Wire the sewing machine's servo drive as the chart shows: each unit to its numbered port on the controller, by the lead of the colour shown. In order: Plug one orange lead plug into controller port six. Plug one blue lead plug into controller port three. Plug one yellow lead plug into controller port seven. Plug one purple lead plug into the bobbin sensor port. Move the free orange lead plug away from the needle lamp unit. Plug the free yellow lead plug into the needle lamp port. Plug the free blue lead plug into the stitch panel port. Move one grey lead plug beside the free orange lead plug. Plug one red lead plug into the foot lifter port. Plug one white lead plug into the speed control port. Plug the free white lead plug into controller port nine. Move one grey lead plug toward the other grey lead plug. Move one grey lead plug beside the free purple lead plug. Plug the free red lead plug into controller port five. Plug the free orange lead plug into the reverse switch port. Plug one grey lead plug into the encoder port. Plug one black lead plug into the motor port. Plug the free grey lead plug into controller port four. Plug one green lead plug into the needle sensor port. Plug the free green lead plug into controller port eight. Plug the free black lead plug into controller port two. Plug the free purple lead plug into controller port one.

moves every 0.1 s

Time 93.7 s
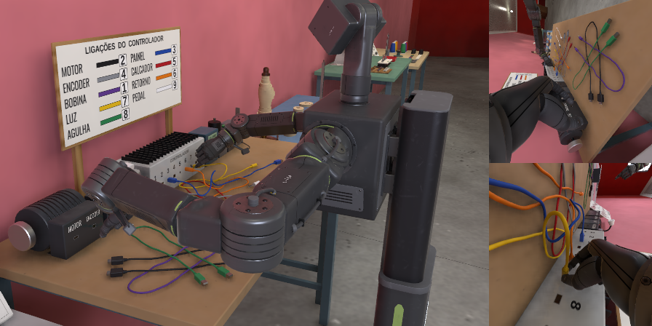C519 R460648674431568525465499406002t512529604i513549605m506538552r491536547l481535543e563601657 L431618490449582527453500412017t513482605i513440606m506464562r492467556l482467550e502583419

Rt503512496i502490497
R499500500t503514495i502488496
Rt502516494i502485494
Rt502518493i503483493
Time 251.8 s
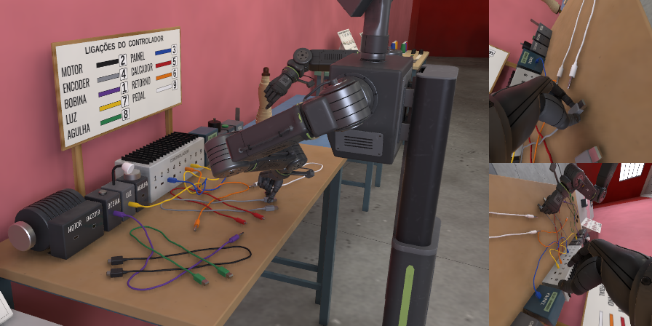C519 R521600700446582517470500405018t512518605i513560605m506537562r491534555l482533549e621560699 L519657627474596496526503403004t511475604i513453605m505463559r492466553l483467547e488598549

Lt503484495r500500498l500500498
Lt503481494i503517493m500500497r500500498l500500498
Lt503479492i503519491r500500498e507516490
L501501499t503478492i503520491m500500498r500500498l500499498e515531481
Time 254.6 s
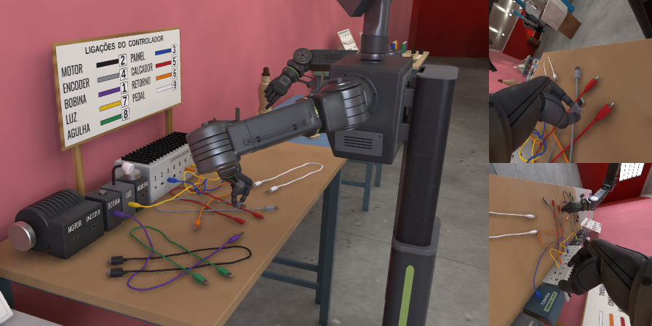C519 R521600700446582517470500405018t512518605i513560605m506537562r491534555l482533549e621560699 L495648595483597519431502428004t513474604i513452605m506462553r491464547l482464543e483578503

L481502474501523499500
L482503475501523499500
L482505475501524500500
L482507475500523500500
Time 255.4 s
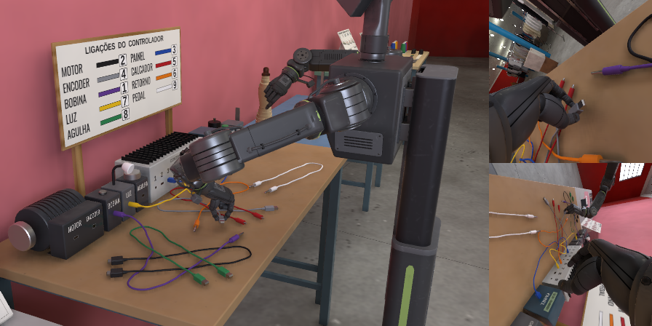C519 R521600700446582517470500405018t512518605i513560605m506537562r491534555l482533549e621560699 L484654579496596526404504472004t510473604i514452606m506462553r491464547l482464543e485581500

L494517491499508500500t503482494i503519492e498505509
L497512494t504487496i502515494
L499506497499502501500t504491498i501510497
L500503498500501501500t504490497i502511496
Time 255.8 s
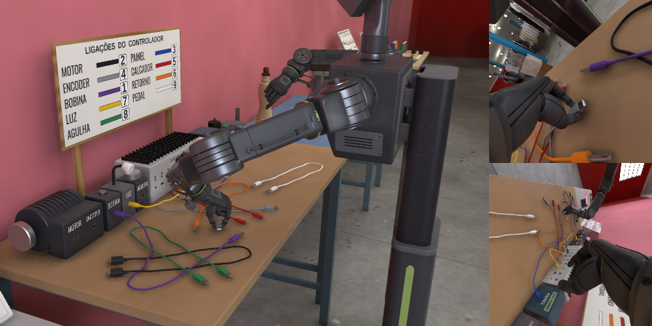C519 R521600700446582517470500405018t512518605i513560605m506537562r491534555l482533549e621560699 L483657578498597526403504477004t510474604i513452606m506462553r491464547l482464543e484583502

Lt504487496i502513495
Lt504484495i503515494
Lt504482494i503517493
Lt504480493i503519491
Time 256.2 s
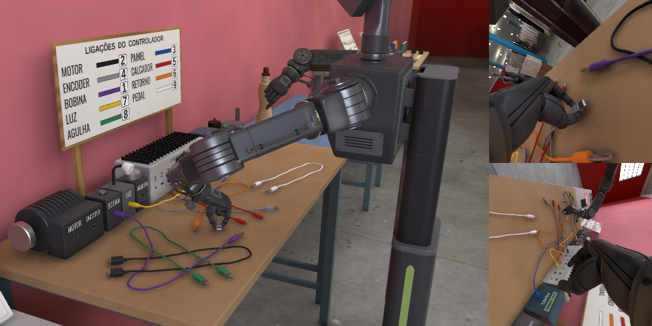C519 R521600701446582517470500405018t512518605i513560605m506537562r491534555l482533549e621560699 L483657578497596526403504477004t511474604i514452606m506462553r491464547l482464543e484583503

Lt504479492i503521490
hold
Lt505479492
hold
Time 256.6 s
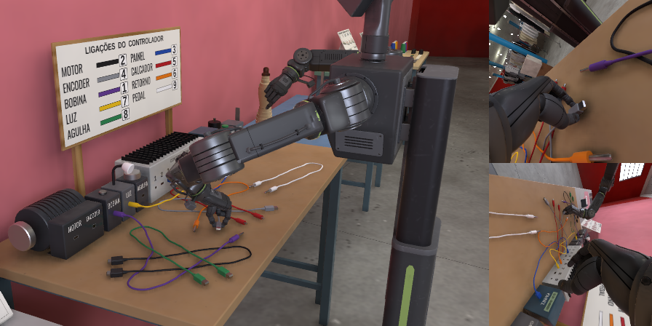C519 R521600700446582517470500405018t512518605i513560605m506537562r491534555l482533549e621560699 L483657578497596526403504477004t510474604i515453605m506462553r491464547l482464543e484583503

hold
hold
hold
L500500499500500500500t507479492
hold
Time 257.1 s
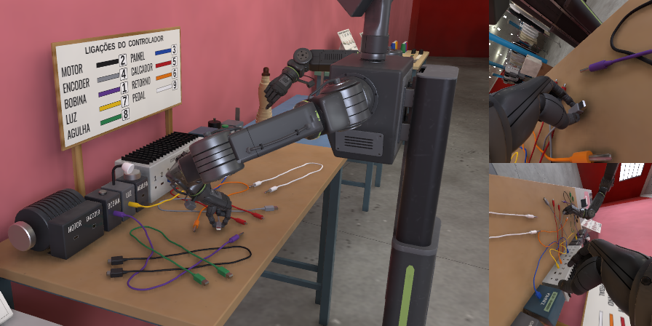C519 R521600700446582517470500405018t512518605i513560605m506537562r491534555l482533549e621560699 L482657578498596526403504477004t511474604i515453605m506462553r491464547l482464543e484583503

hold
hold
hold
hold
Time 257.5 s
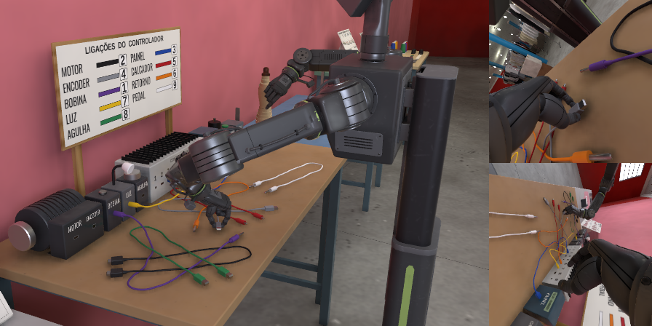C519 R521600700446582517470500405018t512518605i513560605m506537562r491534555l482533549e621560699 L482657578498596526403504477004t512474604i515453605m506462553r491464547l482464543e484583503

hold
hold
hold
hold
hold
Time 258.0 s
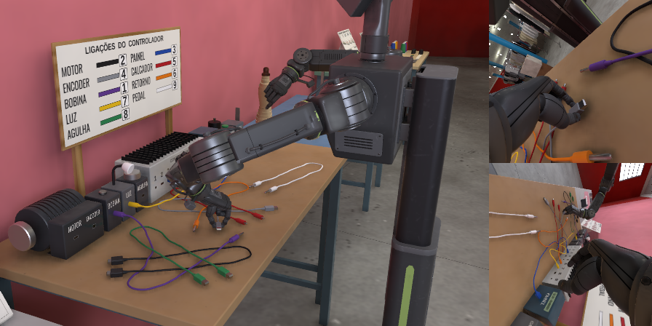C519 R521600700446582517470500405018t512518605i513560605m506537562r491534555l482533549e621560699 L482657578498596526403504477004t512474604i515453605m506462553r491464547l482464543e484583503

hold
Lt505482494i502518492
Lt502492498i500507497
Lt500501500i500499500
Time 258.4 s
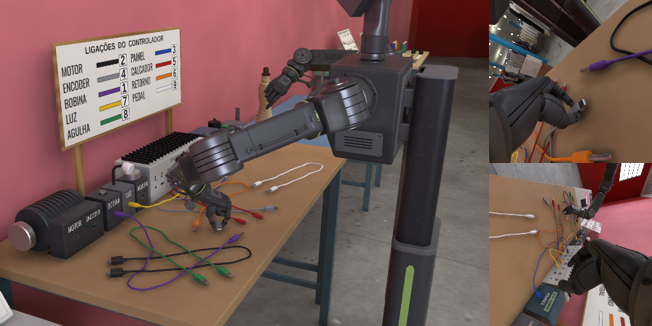C519 R521600700446582517470500405018t512518605i513560605m506537562r491534555l482533549e621560699 L482657578498596526403504477004t512474604i514452606m506462553r491464547l482464543e484583503

Li501499500
Lt500502500i501499500
Lt500502500i500499500
Lt500505500i500496500
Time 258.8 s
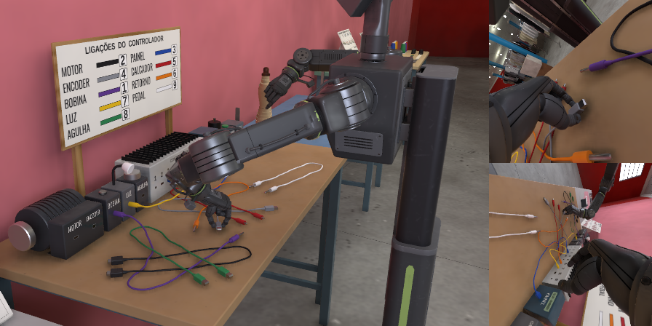C519 R521600700446582517470500405018t512518605i513560605m506537562r491534555l482533549e621560699 L482657578497596526403504477007t512476604i515450606m506462553r491464547l482464543e484583503

Lt501509500i499488500m500501504r500502502l500500502
Lt501510500i498487499m500500505r500502505l500501503
Lt501509500i498489499m500500505r500501504l501502505
L500499499t502506500i499498500m500500505r500500503l500501503
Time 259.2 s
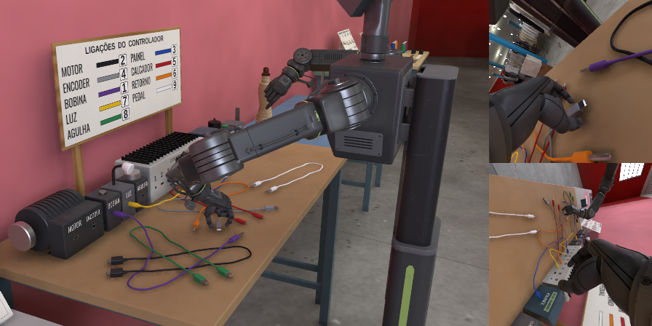C519 R521600700446582517470500405018t512518605i513560605m506537562r491534555l482533549e621560699 L482657578497597526403504477022t512484604i513438605m506462557r492466551l482466546e484583503

L500497498i500502500m500501504r500500502
L501492497m500501504l500500501
L502480492499500501500t500498500i500502500r500500502l500500501
L504467487499499501500t499495500l500500501
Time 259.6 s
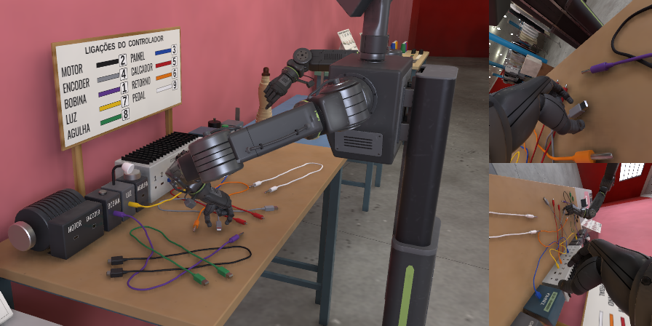C519 R520600700446582517470500405018t512518605i513560605m506537562r491534555l482533549e621560699 L482655577497597526403503477023t513487604i513439605m506464562r492466553l482466548e485582501

L502457479500497501500t499494500r500500502l500500501
R501499498 L498453472502495501500r500500502
R500502491500501499500 L490454466504490501500l501501502
R499506480499503498500 L482458463506485502500e524476456
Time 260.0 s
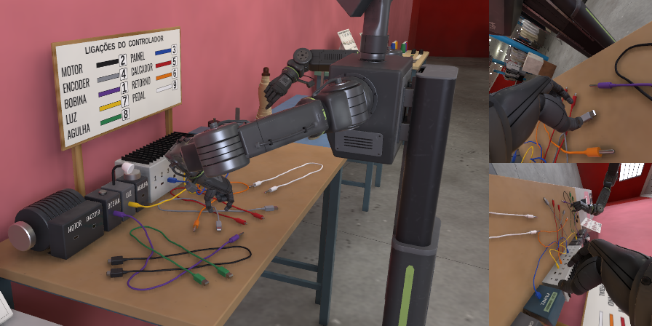C519 R521600700446582517469500405018t512518605i513560605m506537562r491534555l482533549e621560699 L482640569494596527404502472018t513482604i513440605m506464562r492466555l482466549e489574490

R497512464499505497500 L475461462507481503500l501501501
R496518449498507496500 L473464462508479504500
R495521438498509495500 L472464462508478504500
R495523433497509495500 L472465463508478505500
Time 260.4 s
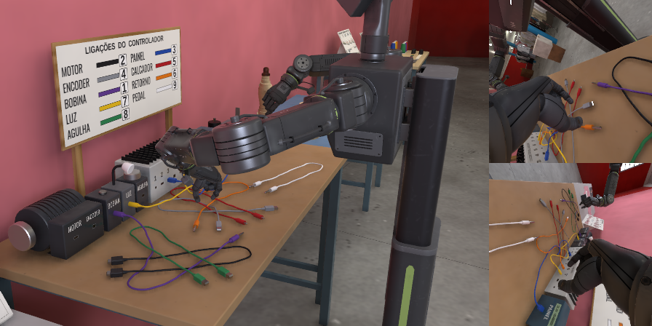C519 R520605689450584520464500407018t512518605i513560605m506537562r491534555l482533549e621560699 L474629559485594532411501454017t513482604i513440605m506464562r492466556l482467550e499568475

R494523431496509495500 L471465463507478506500
R494524431496509495500 L471465463506478506500
R494524431496509495500 L472465464506478506500
R494523432496509495500 L472464464506478507500
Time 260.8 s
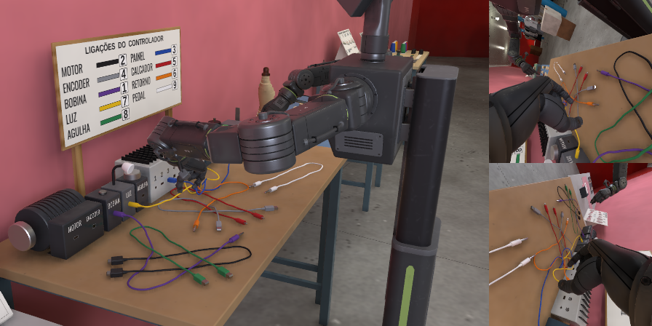C519 R517614664459589522453500412018t512518605i513560605m506537562r491534555l482533549e613563701 L463616545469589533428501431017t513482604i513440605m506464562r492466556l482467550e510563466

R495523432495510495500 L472464464506478508500
R495523432495510495500e442525505 L473465465505478508500
R494524433495510495500 L476470469504481507500
R493524434496510496500 L481476476503485505500
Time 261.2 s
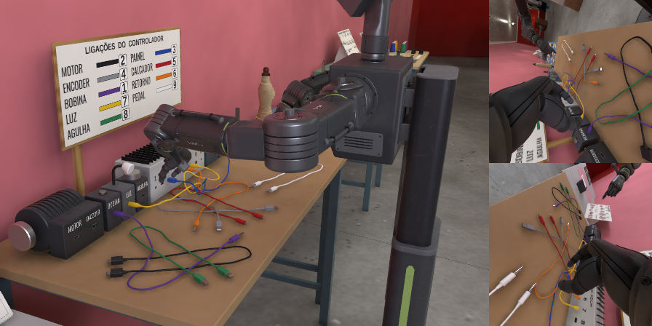C519 R516622641468592522444500417018t512518605i513560605m506537562r491534555l482533549e594571703 L453605534454584529447500415017t513482604i513440605m506464562r492466556l482467550e519561461

R494524433496510496500 L488485485502491504500
R494523433495510496500 L495492492
R495523433495510496500 L499496497500498501500
R495525434495509496500e440549459
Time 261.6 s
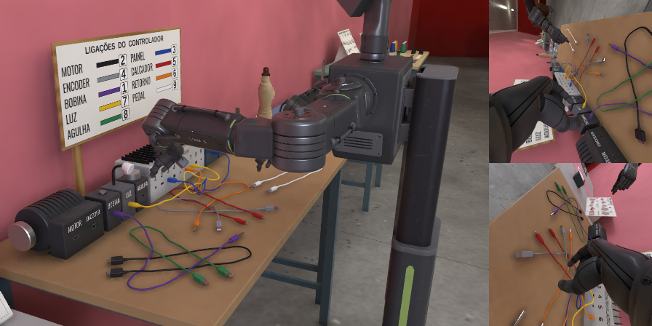C519 R514631619475595521435500424018t512518605i513560605m506537562r491534555l482533549e571587696 L450601530449582526454500411017t513482604i513440605m506464562r492466556l482467550e522560459

R496530437496508497500e450548454
R496535441496506498500e461545453
R498533452497504499500 L502500501
R499527466
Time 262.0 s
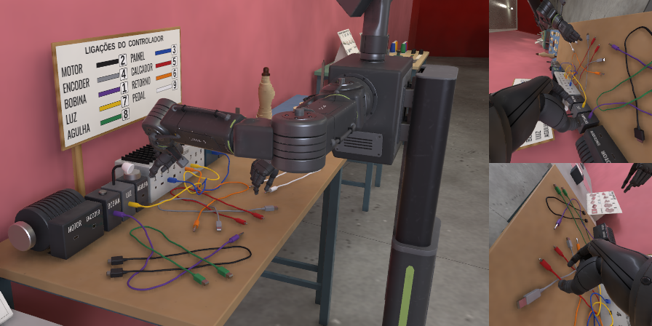C519 R512641599480596518429499430018t512518605i513560605m506537562r491534555l482533549e557602681 L450601529449582526454500411017t513482604i513440605m506464562r492466556l482467550e522560459

R500518480499501500500
R500511490
R501505495
R501502498
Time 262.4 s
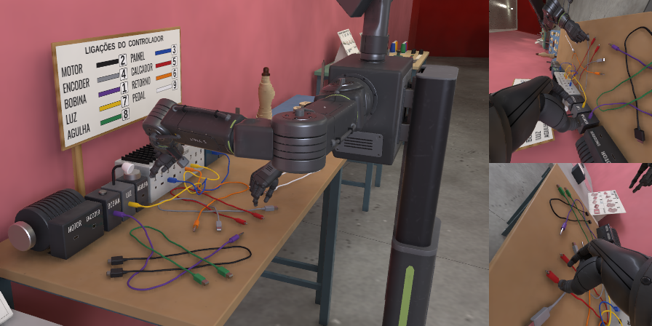C519 R512646594481596518428499431018t512518605i513560605m506537562r491534555l482533549e555606676 L450601530449582526454500411017t513482604i513440605m506464562r492466556l482467550e522560459

hold
R501500500
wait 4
L502498502
hold
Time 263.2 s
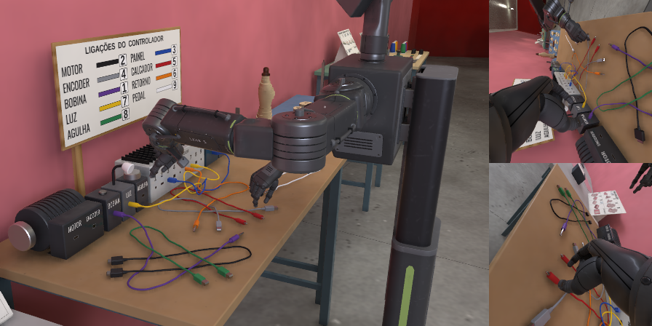C519 R512647593481596518428498430018t512518605i513560605m506537562r491534555l482533549e555607675 L450601530449582526454500411017t513482604i513440605m506464562r492466556l482467550e522560459

hold
hold
R500510503500498500500 L502499501
R499521504500496500500
R498529506499494500500
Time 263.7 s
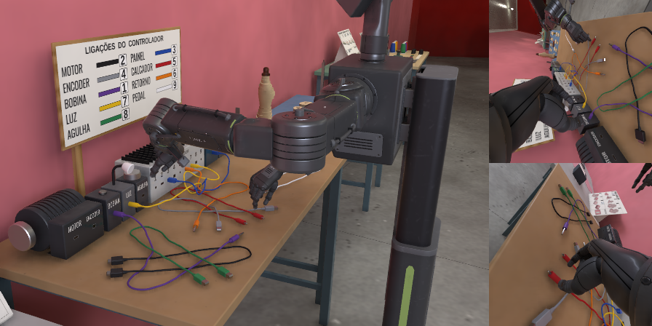C519 R511649594480596518429499429018t512518605i513560605m506537562r491534555l482533549e556607676 L450601530449582526454500411017t513482604i513440605m506464562r492466556l482467550e522560459

R498529506499493500500
R499522505
R500513503500497500500
R500505501500498500500
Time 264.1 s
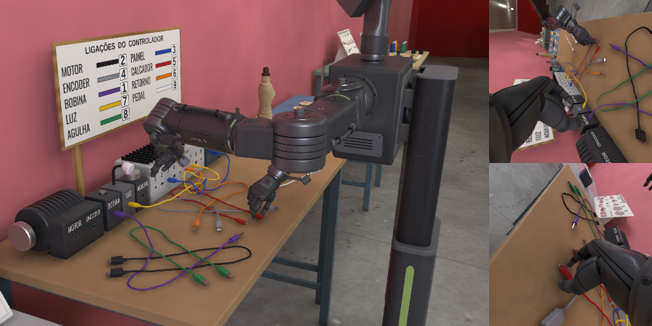C519 R511657595480597516434498425018t512518605i513560605m506537562r491534555l482533549e559608677 L450601530449582526454500411017t513482604i513440605m506464562r492466556l482467550e522560459

hold
hold
hold
Rt501503500i500498500
R501500501t500505500i500496500
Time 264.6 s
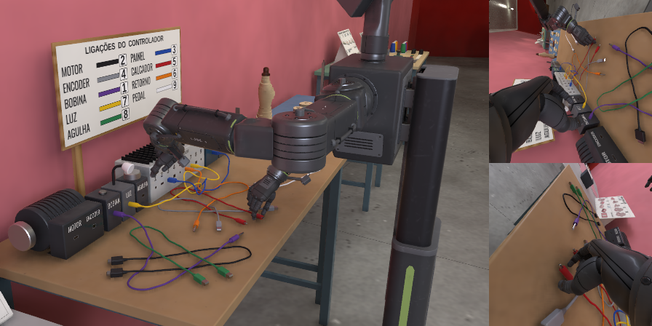C519 R510657595480597516435499424018t512518604i513560605m506537562r491534555l482533549e558607677 L450601530449582526454500411017t513482604i513440605m506464562r492466556l482467550e521560459

Ri500496500
Rt500506500i500496500
Rt501505500i500496500
Rt501506500i500496500
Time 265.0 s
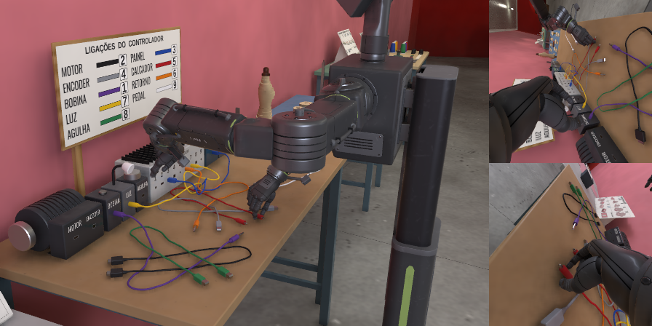C519 R510657595480597516435499424012t512521605i513555605m506537562r491534555l482533549e558607677 L450601530449582526454500411017t513482604i513440605m506464562r492466556l482467550e521560459

Rt501506500i500495500
Rt501507499i500495500
Rt501507499i500495500
Rt501506500i501495500
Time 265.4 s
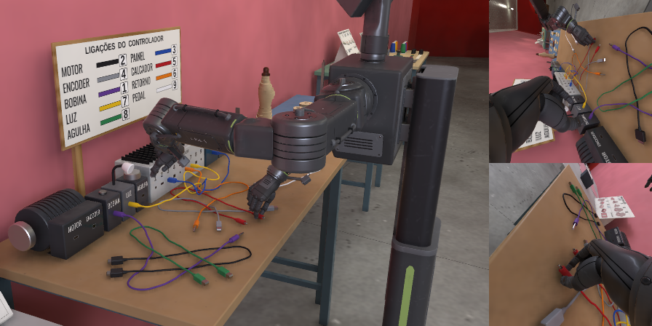C519 R510657595479597516435498424004t512527605i513550606m506537562r491534555l482533549e558607677 L450601530449582526454500411017t513482604i513440605m506464562r492466556l482467550e522560459

Rt501503499i500497499
Rt501508497i501492497m500500499r500500499
R501501501t502514495i502486494m500500497r500500497l501500498
Rt502515495i502485494
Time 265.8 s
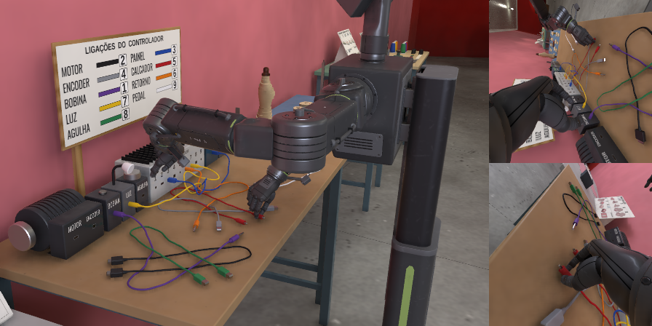C519 R510657595479597516435498424002t512528604i513549605m506537561r491534554l482533549e559607677 L450601530449582526454500411017t513482604i513440605m506464562r492466556l482467550e522560459

Rt502515495i503485494m500500497
Rm500500497r500500498l501500498
Rr500500498
Rm500500497r500500498l500500498
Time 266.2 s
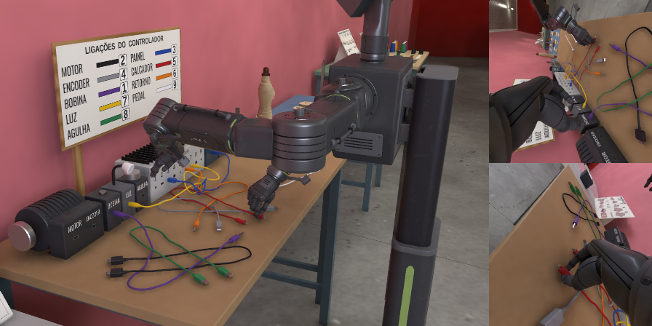C519 R510657595479597516435498424002t512528604i515548605m506537557r491534552l482533546e559607677 L450601530449582526454500411017t513482604i513440605m506464562r492466556l482467550e522560459

hold
R502499500t503517494i502483493m500500498r500500498l500500498
R502494502500498500500t503520492i502481491m500500498
R503488503500496500500m500500498r500501498l500501498
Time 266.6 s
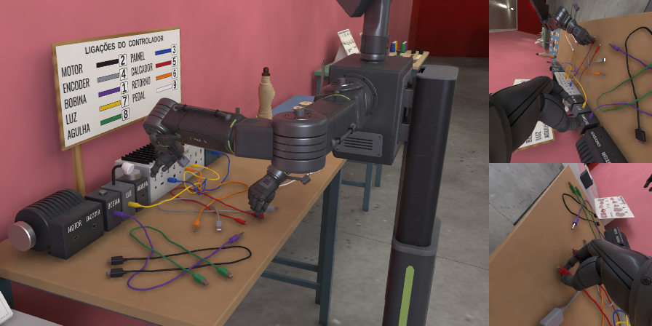C519 R510657595479597515435498424001t511529604i517547605m506537555r492534549l482533544e559607678 L450601530449582526454500411017t513482604i513440605m506464562r492466556l482467550e522560459

R504482506500491500500t504517494i499483493r500501498
R505479508500487500500t505511497i499489496m500501498
R507483511500483500500t506508498i497491497r500501499l500501499e497469520
R507488513500479500500t507509497i496489495r500501499e498466521
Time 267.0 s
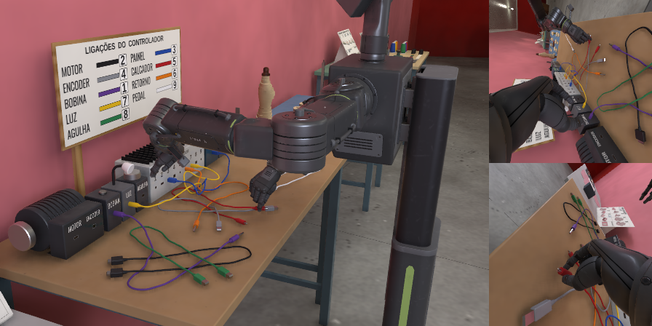C519 R512651598477597513445498416002t511528604i516548606m506538552r492535548l482535543e558601682 L450601530449582526454500411017t513482604i513440605m506464562r492466556l482467550e522560459

R508492514500477500500t506513496
R508493515500476500500t503516495i502486494
R508494515499476499500t501518494i502485494m500500501
R509495515499476499500t501519492i503483492
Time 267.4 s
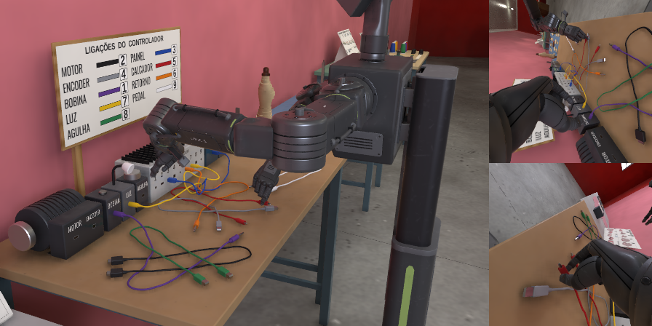C519 R514649602475597507469499405002t515528605i514548605m506538552r492536547l481535542e558589689 L450601530449582526454500411017t513482604i513440605m506464562r492466556l482467550e522560459

R508497515499476499500t501521491i503481491
R508498515500476500500
R508499515500476500500t501520492i504480491
R507500516500476500500
